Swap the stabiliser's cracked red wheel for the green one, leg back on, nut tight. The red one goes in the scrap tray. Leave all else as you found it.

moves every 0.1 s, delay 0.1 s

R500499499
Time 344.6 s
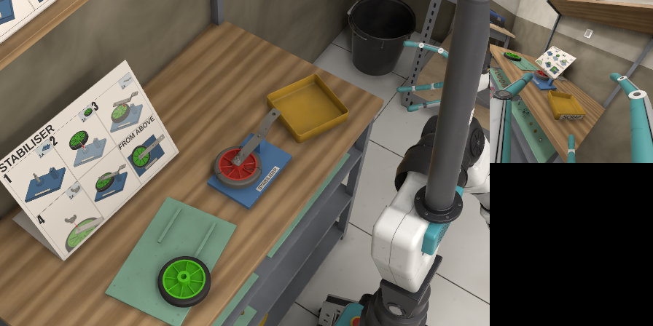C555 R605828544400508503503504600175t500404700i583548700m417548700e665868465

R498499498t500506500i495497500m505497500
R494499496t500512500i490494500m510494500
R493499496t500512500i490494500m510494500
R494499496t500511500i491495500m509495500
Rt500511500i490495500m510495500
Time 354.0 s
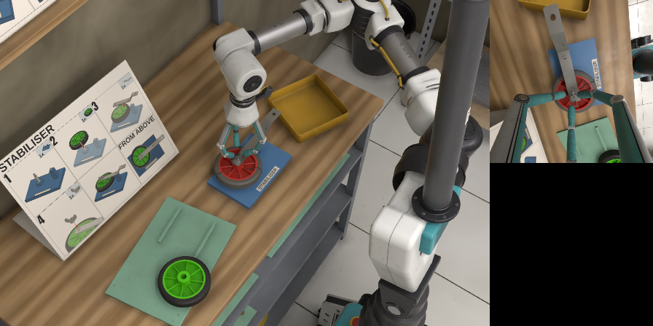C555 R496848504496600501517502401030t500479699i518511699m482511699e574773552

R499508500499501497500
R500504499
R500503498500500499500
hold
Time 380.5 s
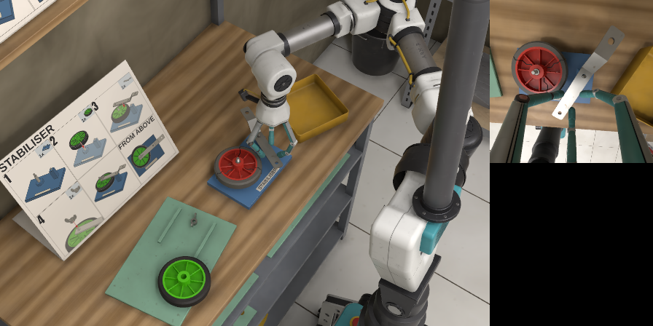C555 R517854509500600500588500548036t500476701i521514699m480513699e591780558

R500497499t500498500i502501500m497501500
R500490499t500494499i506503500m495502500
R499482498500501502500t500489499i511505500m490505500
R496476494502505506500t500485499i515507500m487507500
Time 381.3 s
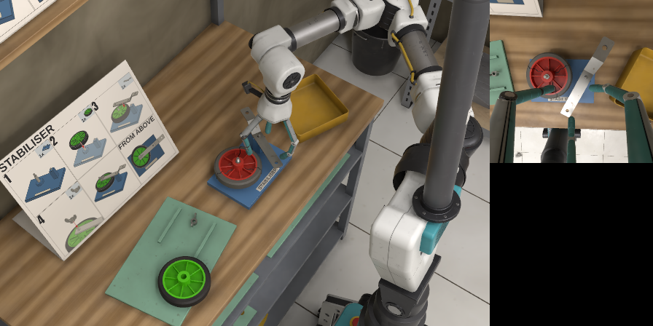C555 R513846506485599505592512537086t500451700i543525700m457525700e592777558

R482491482503516521500e503494501
R483493482502515522500e501495499
R484495483501514521500
R487495486500511517500
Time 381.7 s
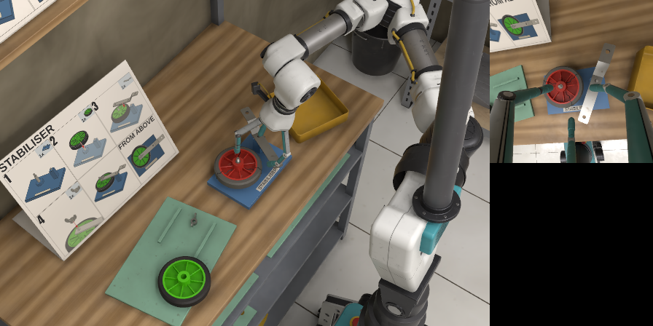C555 R506844502465593512592531523086t500451700i543525700m457525700e591775558

R491495490500508512500
R494495493500505508500
R497497495500503505500
R498499497
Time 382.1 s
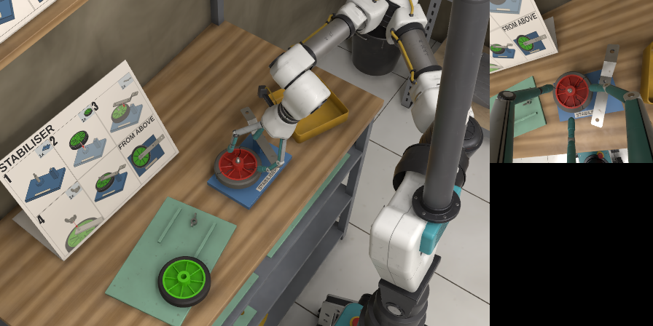C555 R503843500457589514590541516086t500451700i543525700m457525700e590775558

hold
R500501498
hold
R500500498
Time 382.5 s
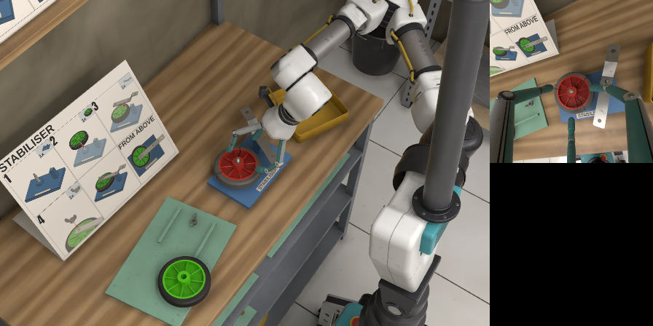C555 R502843500455588515589543515086t500451700i543525700m457525700e590775558

hold
hold
R499501499499502498500t500505500i496498500m504497500
R497502499497504496500
R493506500494507492500t500505500i496498500m504497500
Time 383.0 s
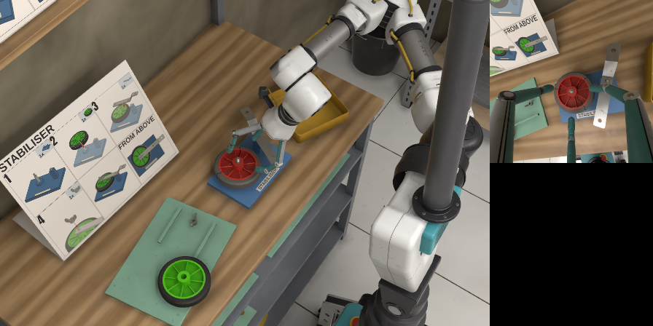C555 R502843499457589514590542514079t500455700i540523700m460523700e589775557

R490508501492510489500t500505500i496497500m505498500
R488511503491513486500t500505500i496497500m505498500
R487512503490514484500t500505500i495497500m505498500
R486512503490515483500t500505500i495498500m504497500
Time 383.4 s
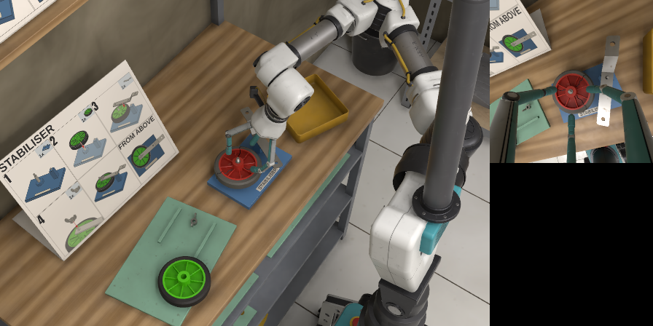C555 R500846500468594511595532502069t500460700i536520700m465521700e585776557

R486513503490516483500t500505500i495498500m504497500
R486515502491515483500t500505500i495497500m505497500
R487517503493514483500t500505500i495497500m505497500
R491518502494511485500t500505500i495497500m505497500
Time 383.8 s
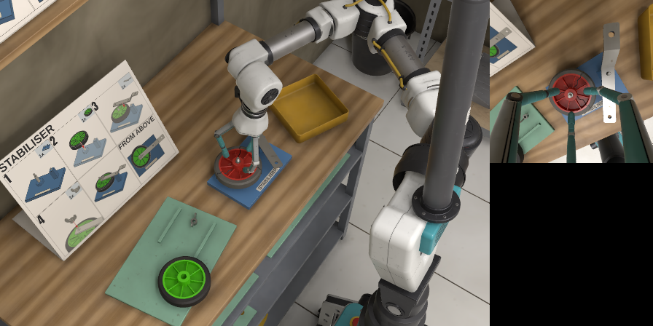C555 R497852501489599503598511482054t500467700i529517700m471517700e574780553

R494518501496507488500t500506500i495497500m505497500e483508493
R497513500t500506500i495497500m505497500
R499507499t500506500i495497500m505497500
Rt500506500i495497500m505497500
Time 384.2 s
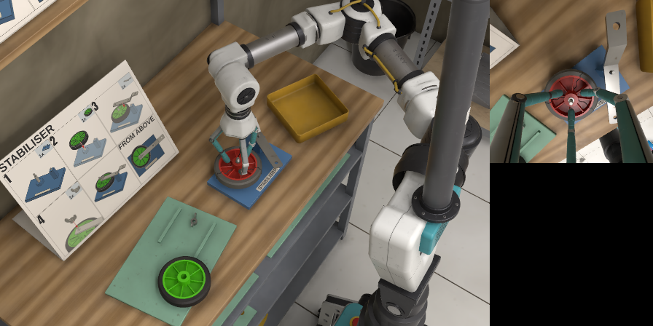C555 R496857502500600500597500476039t500475700i523513700m477513700e569782551

Rt500506500i495497500m505497500
Rt500506500i495497500m505497500
Rt500506500i495497500m505497500
Rt500501500i495497500m505497500
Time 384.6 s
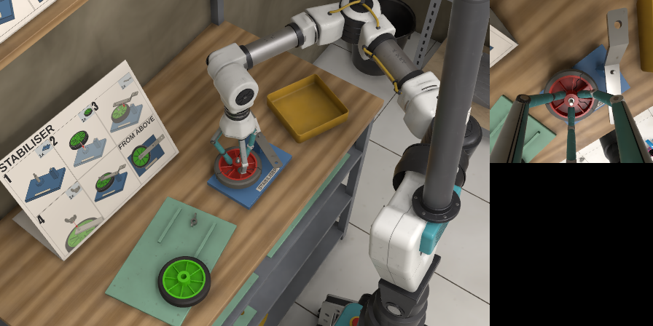C555 R496857502500600500597500476026t500481700i517510700m483510700e569782551

Ri499499500m501499500
Rt500511496i488493495m512493495
Rt500521492i477487490m523487490
Rt500527489i469482485m531482485
Rt500526490
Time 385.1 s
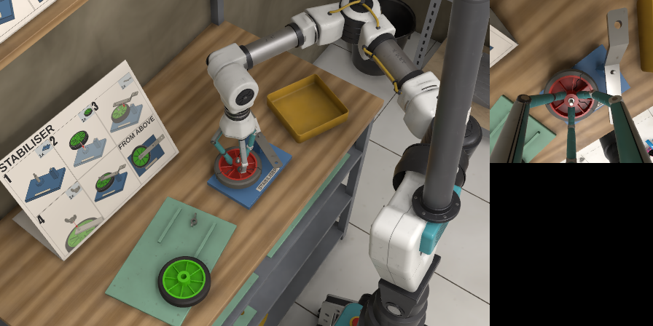C555 R496857502500600500597500476022t500483699i515510699m485509699e569782551

Rt500525491i470481486
Rm529481486
Rt500524491i471480486
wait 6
R501491499
R501483498
R501472498m529480485
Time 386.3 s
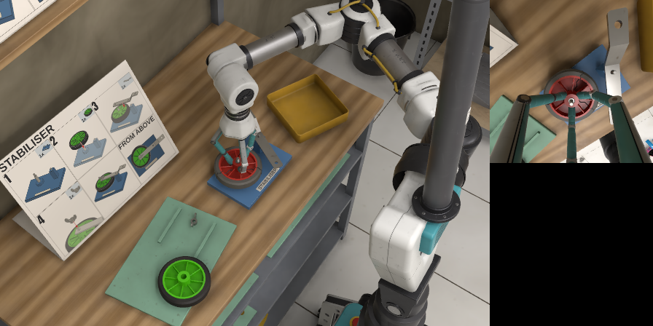C555 R496857502500600500597500476021t500484699i515510699m486509699e569782551

R501466498
R500461499
R501459500
R507461507
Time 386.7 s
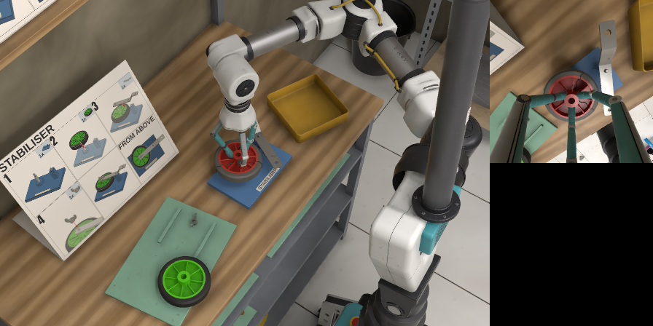C555 R496847501500600500597500476021t500484699i515510699m486509699e570776551

R516465516i471479485
R528472529
R538480541
R544488548
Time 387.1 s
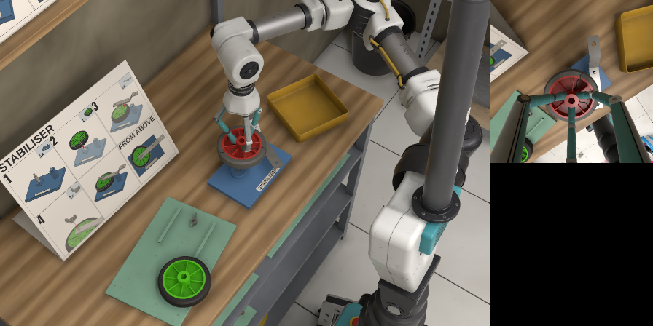C555 R500838505499600500597501476021t500483699i515509699m486509699e575774553

R547495552m528479485e565506518
R548502553e567508515
R549507553e566510511
R548511552e566514508
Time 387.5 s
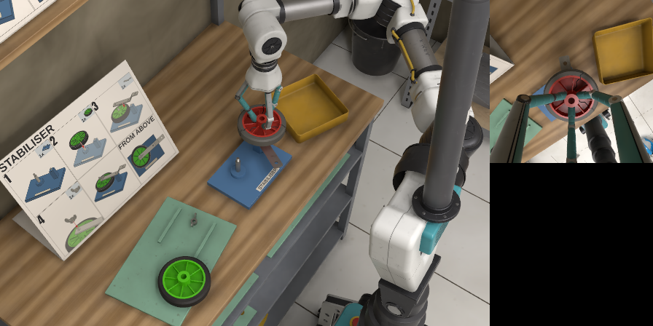C555 R515836523499600500597501476021t500483699i515509699m486509699e599776559

R548514551e564514504
R547518550
R546522550
R545525548
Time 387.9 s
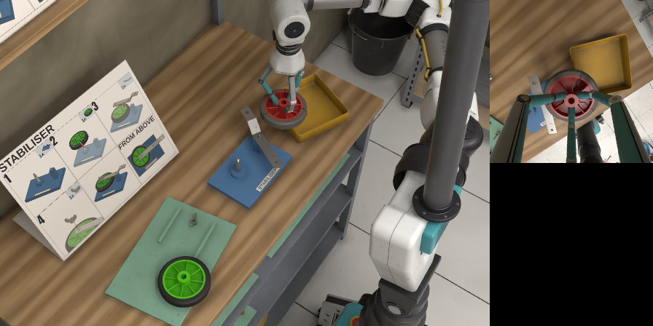C555 R528840537499600500597501476021t500483699i515509699m486509699e613779560

R542526545
R533521536
R523514525
R514508515
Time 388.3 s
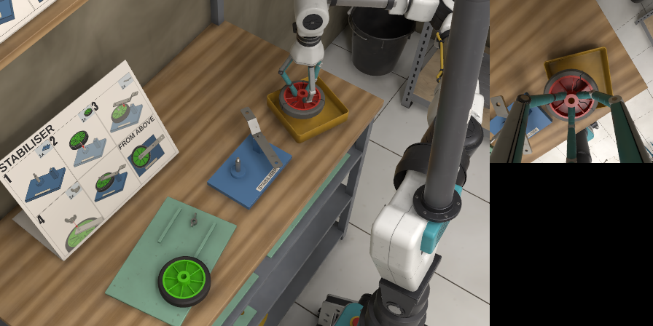C555 R542848552499600500597500476021t500483699i515509699m486509699e631784558

R508504508t500524492i472478486m528479486
hold
R502501501
R501500499
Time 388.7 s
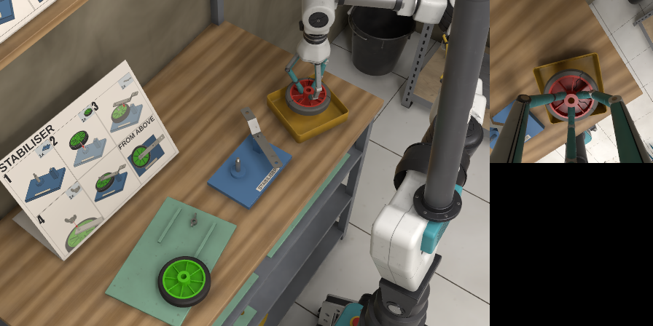C555 R545850556500600500597500476021t500483699i515508699m486508699e634785557

R501500498
hold
hold
hold
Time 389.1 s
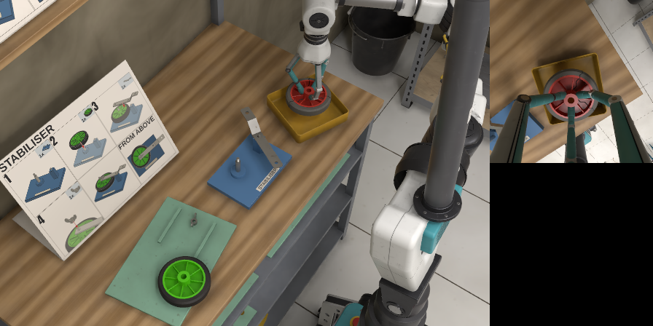C555 R545851555500600500597500476021t500482699i515508699m486508699e634785557

R500505499
R500513499
R501524499500501500500t500525491m527479486
R501531498
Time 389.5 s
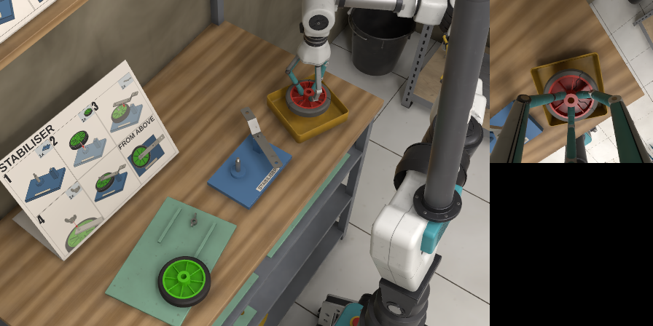C555 R545854556500600500597500475021t500482699i515508699m486508699e634786557

R502530498
R501524498
R501514498
hold
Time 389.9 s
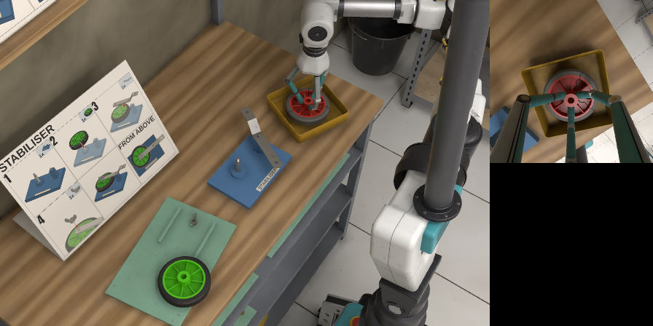C555 R545863556500600500597500475021t500482699i515508699m486508699e634788557

hold
R500500499
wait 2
Rt500519494i479484490m520484490
R500499499t500506498i493494497m507494497
Rt500499500i501500500m499500500
Rt500499500i501501500m499501500
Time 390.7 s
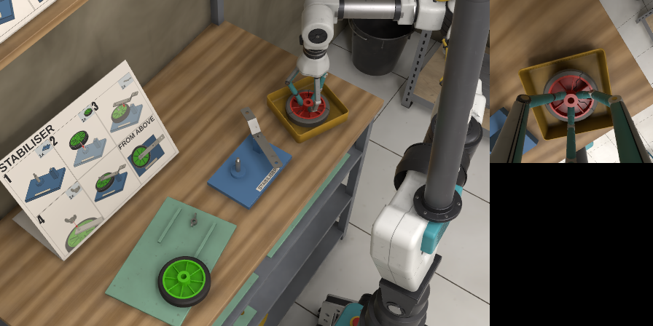C555 R545863556500600500597500475025t500480699i516509699m484509699e634788557

Rt500499500i501501500m499501500
R500498498t500498500i502501500m498501500
R500491498t500494500i505503500m495503500
R499481497t500489500i512506500m488507500
R496468490500500501500t500485500i514508500m486508500
R491460480499500502500t500484500i515509500m485509500e494488501
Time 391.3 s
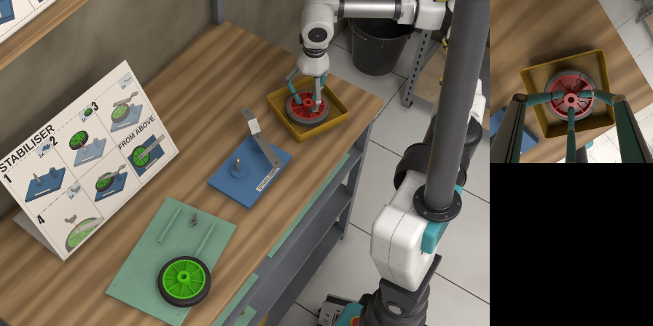C555 R545860555500600500597500475045t500471699i525514699m475514699e634787557

R482464465499500504500t500484500i514508500m486508500
R474472450498500505500t500488500i511507500m489507500
R469481440498500506500
R466486435498500507500
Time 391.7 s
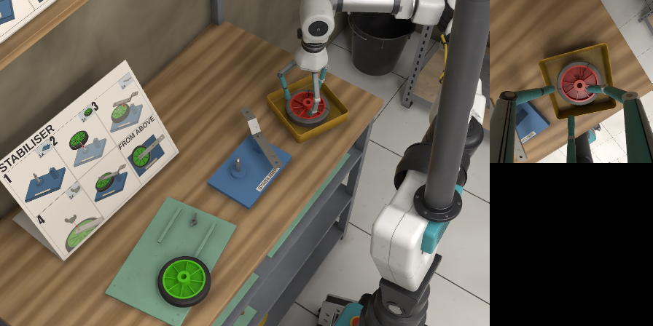C555 R539851545496600499597504475083t500452699i541524699m459524699e629784558

R466488433498500508500
R466490432497500508500e465494504
R465491431497500508500
R465492431497500508500
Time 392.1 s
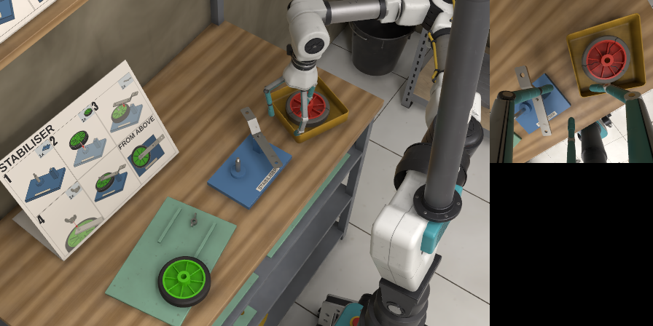C555 R529847528489599498596510475086t500451699i543525699m457525699e620783560

R465494431497500508500
R465495432497500508500
R465496432497500509500e449494495
R465496432497500509500e445493491
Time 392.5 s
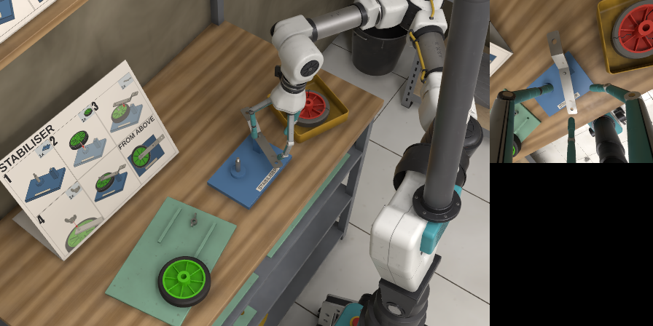C555 R516845505480598495595518474086t500451699i543525699m457525699e600780560

R466497431497499508500e443492488
R465498431497499508500
R465499431497500508500
R465500431497500509500
